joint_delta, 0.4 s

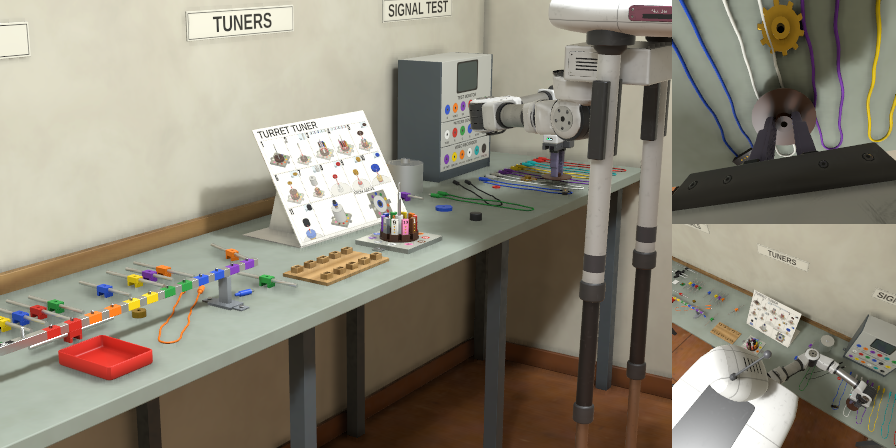R joints 19 83 87 83 97 92 -102, 526 -508 39, -1 0 -100, 0 -100 0, 23. Torso joints 569. Base. Camera -793 2336 659, 58 -78 -24, -80 -60 -1

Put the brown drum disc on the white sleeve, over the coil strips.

R501510492500490509499494 B500500500
